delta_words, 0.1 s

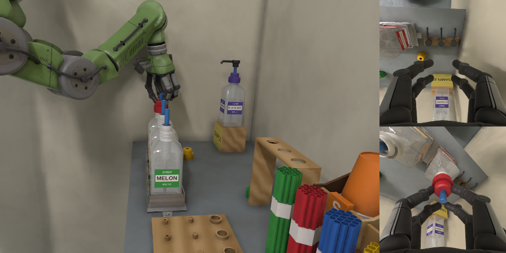R -74 172 937, 15 97 21, -76 -2 65, 29, tips 19 -22 147, 18 23 147, -18 11 143, -18 -11 143. L -92 180 1112, 21 98 3, -16 0 99, 36, tips 18 26 147, 18 -26 146, -18 -26 146, -18 26 146. Base. Camera 1156, 1 27 96, 100 -5 0

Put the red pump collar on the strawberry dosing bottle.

R down 3 tipaway 0 close 15t500509498i500486496m500500500r500500500 L right 0 open 1t500500500i500499500m500500500r500500500 B500500500
